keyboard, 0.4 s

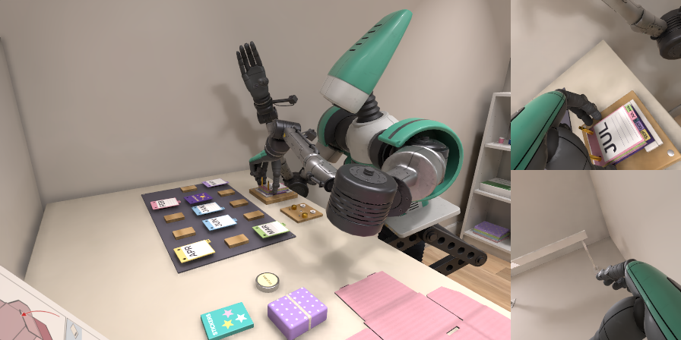R 1 -31 942, -15 -39 -91, -26 -87 42, 96, tips 15 -12 123, 21 106 124, 4 106 125, -13 107 122, -28 104 102. L 37 328 867, -1 100 4, 48 4 -88, 62, tips 15 -8 124, 24 -85 126, 6 -85 125, -10 -41 61, -22 -41 55. Base. Camera 362, 0 31 95, 100 1 0

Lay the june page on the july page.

L> r4 z9 thumb 0 1 0 index 0 -2 0 middle 0 -2 0 ring 0 1 2 little 0 1 4
